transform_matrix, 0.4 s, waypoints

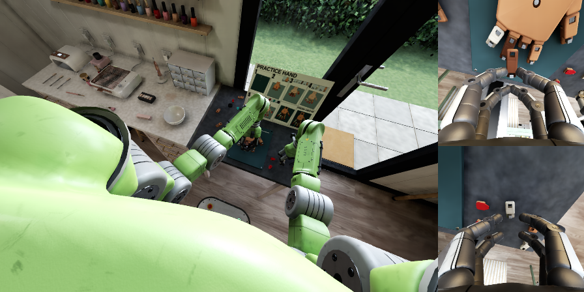R 488 -210 49, -13 -5 -99, 36 -93 0, 27, tips 19 -22 146, 18 22 146, -18 21 146, -18 -22 146. L 474 13 76, -33 -8 -94, 30 -96 -2, 12, tips 19 15 146, 18 -13 146, -18 -5 146, -18 4 147. Base. Camera 92 23 794, 41 17 -90, 38 -93 0
right matrix: 0.925 0.358 -0.128 0.488 0.355 -0.934 -0.048 -0.210 -0.137 -0.001 -0.991 0.049; gripper: 0.027; thumb: 0.019 -0.022 0.146; index: 0.018 0.022 0.146; middle: -0.018 0.021 0.146; ring: -0.018 -0.022 0.146
left matrix: 0.897 0.296 -0.329 0.474 0.284 -0.955 -0.083 0.013 -0.338 -0.019 -0.941 0.076; gripper: 0.012; thumb: 0.019 0.015 0.146; index: 0.018 -0.013 0.146; middle: -0.018 -0.005 0.146; ring: -0.018 0.004 0.147
base: 0.000 0.000 0.000

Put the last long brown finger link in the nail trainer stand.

right matrix: 0.925 0.358 -0.128 0.487 0.355 -0.934 -0.047 -0.210 -0.137 -0.002 -0.991 0.049
left matrix: 0.934 0.041 -0.354 0.471 0.045 -0.999 0.004 0.003 -0.354 -0.020 -0.935 0.058; gripper: 0.000; thumb: 0.019 -0.006 0.136; index: 0.018 0.016 0.130; middle: -0.018 0.026 0.126; ring: -0.018 -0.027 0.126
